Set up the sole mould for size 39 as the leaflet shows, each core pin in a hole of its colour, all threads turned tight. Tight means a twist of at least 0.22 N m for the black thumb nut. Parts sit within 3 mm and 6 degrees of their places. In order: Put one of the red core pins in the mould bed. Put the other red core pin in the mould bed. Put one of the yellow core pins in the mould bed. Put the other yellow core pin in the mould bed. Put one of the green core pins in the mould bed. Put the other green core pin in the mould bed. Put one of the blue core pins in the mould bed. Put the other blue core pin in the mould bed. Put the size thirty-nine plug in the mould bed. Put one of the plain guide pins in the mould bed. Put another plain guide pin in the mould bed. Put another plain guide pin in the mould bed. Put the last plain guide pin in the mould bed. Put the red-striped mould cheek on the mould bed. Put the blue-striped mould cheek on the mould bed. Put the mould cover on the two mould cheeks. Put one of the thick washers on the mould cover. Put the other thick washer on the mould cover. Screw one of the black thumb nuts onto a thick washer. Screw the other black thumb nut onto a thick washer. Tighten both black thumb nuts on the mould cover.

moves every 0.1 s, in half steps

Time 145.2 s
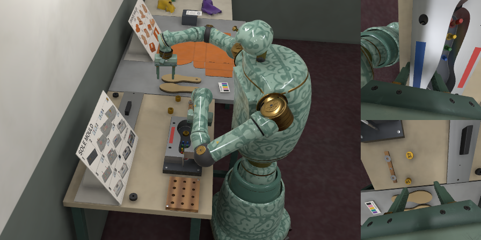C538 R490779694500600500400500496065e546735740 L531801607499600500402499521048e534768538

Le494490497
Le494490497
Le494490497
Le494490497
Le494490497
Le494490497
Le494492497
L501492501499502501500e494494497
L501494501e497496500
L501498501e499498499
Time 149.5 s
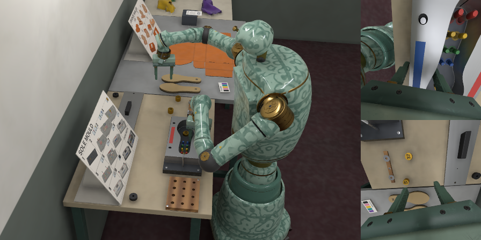C538 R487779692500600499401500488079e543736738 L531810608499600500402499521059e539775538

R436526471500452500540 L501498499
R426534464501434501515e440550444 L501480499
R422536463500422503500 L501454499
R422536463500418503500 L500430492500498500500
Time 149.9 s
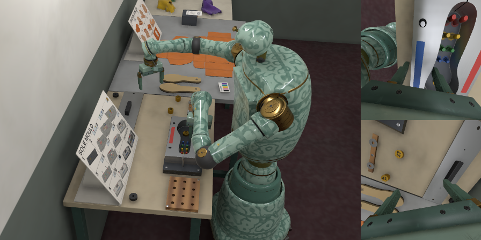C538 R470787685501600499420500440110e530746726 L531803607499600500402499521059e536770538

R423536464500418503500 L500418480500496500500
R422536463500418503500 L497424460500490500500
R419538463500420503500 L494438441500482500500
R420538464501430504500 L492456419500474500500e509456422
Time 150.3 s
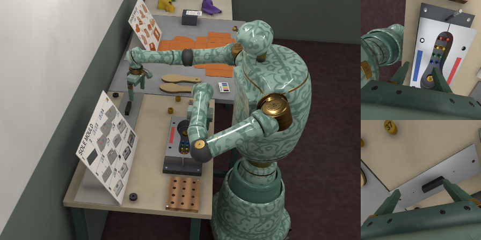C538 R453795676501600499468499405110e519754707 L530788597498600500401498511059e529754529

R429536467501444504500 L492468405500466500500e527468406
R453532477503464503500 L492472400500460500500e537468402
R473526488501482504500 L492474400499456499500
R487516496500494503500 L492476400499452499500
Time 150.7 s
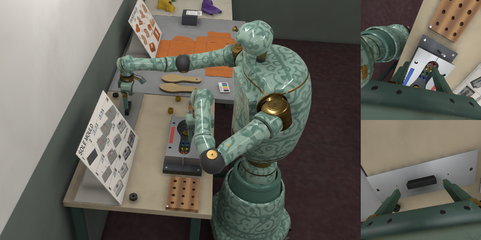C538 R444802672501600499492500400110e513754692 L528782575498600500402498480059e537747508

L490474398500452500500
L490474398500450500500
L492474400499450499500
L490474401499450499500
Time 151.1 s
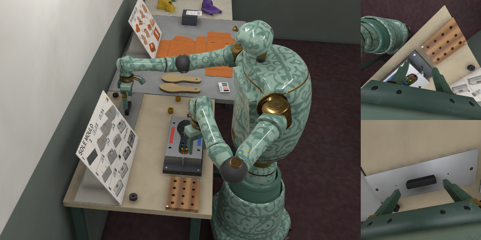C538 R443802672500600500491500400110e512754692 L526776553499600500416499445059e553739490

L492474400500452500500
L492474400499456501500
L490476401497460500500
L490478404499464499500
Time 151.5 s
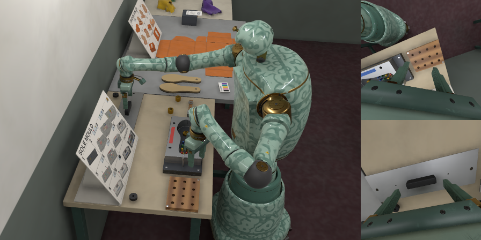C538 R443802672500600500491500400110e513754692 L524771531498600500439499421059e571733479

L492484408500470500500
L495504428499478501500
L495524451497486500500
L497534475
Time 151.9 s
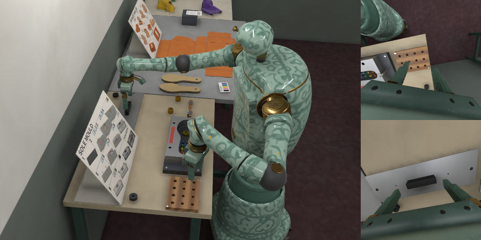C538 R443802672500600500491500400110e513754692 L523773517499600500452499413059e581732476

L500534492
L501522499
hold
hold
hold
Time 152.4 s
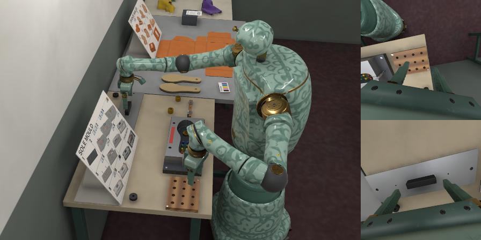C538 R443802672500600500491500400110e513754692 L523777516499600499451499413059e583733476

R500518500
R500534500
R501530499
R501518499
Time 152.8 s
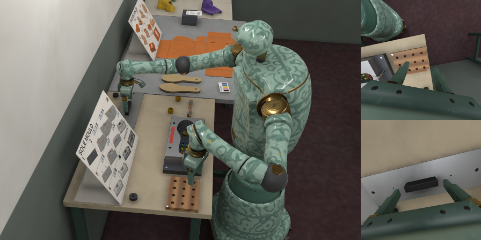C538 R443808672500600499491500400110e513756691 L523777516499600499451499413059e583733476

R501520501500498500500
R501530501
R500528500500500500500
R500518500
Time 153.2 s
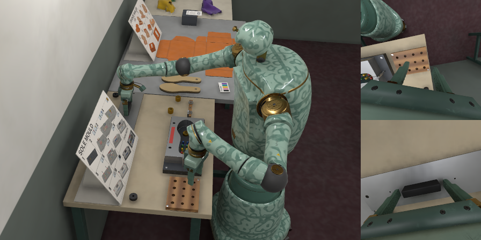C538 R443813672501600500492500400110e513758689 L523777516499600499451499413059e583733476

R501508499
hold
hold
R501500501500500500460
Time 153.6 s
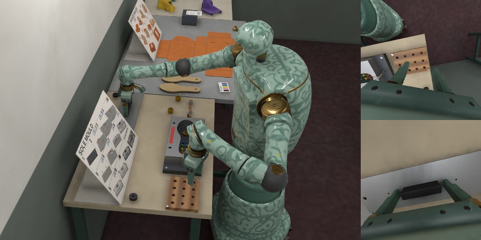C538 R443815671501600500492500400110e513758689 L523777516499600499451499413059e583733476

R501500501500500500460
R500498500500500500460
R500498500500500500490
R500498500500500500490
R500498500500500500490
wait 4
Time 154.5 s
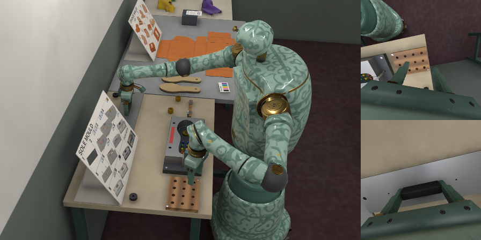C538 R443815672500600499492499400090e513758689 L523777516499600499451499413059e583733476

R500484500
R504470501
R518460501
R541460501
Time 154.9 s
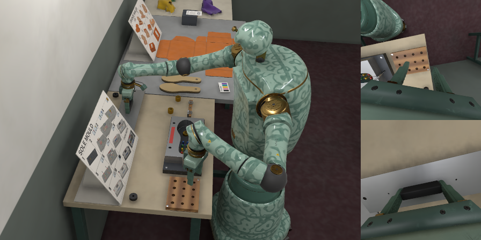C538 R446810672501600500492500400090e514759692 L522777516499600499451499413059e583733476

R565454502
R582454502
R593456496
R600456489
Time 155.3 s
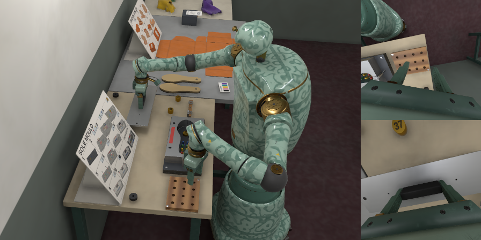C538 R465802672500600500491500400090e523762708 L522777516499600499451499413059e583733476

R602452482
R602454476
R599454468
R596452459
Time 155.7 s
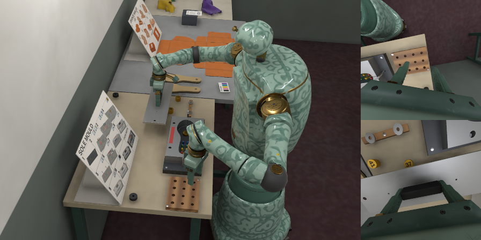C538 R486794666500600500491500400090e529756720 L523777516499600499451499413059e583733476

R590454448
R584456437497500500500
R575462426
R568470416e460490458
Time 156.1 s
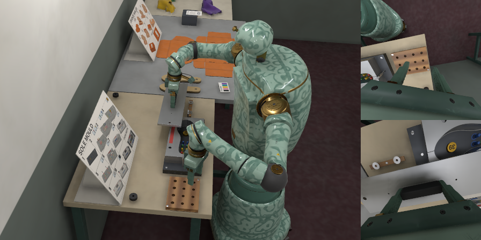C538 R504786652500600500490500400090e526750720 L523777516499600499451499413059e583733476

R558478409e451498438
R550486403e448494424
R540490396e447492412
R531490394e451494402
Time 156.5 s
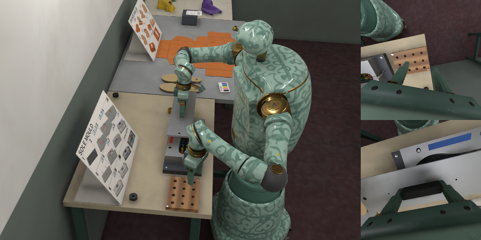C538 R514785631501600500491500400090e515749703 L523777516499600499451499413059e583733476

R523490396499498501500e459492402
R516490404e469492406
R512490419e479494421
R508494438e488496441
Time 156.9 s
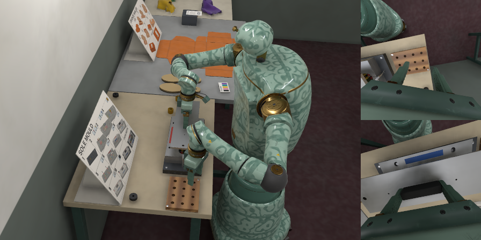C538 R517785611500600499491499400090e509749683 L523777516499600499451499413059e583733476

R502500460e497504463
R501506479e501510482
R503504491e500506494
Re499498499
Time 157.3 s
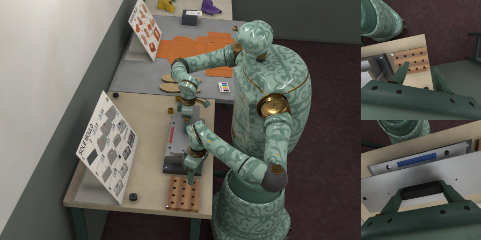C538 R517788607500600499491499400090e509751677 L523777516499600499451499413059e583733476

hold
hold
R501496499
R500500497
R501500499
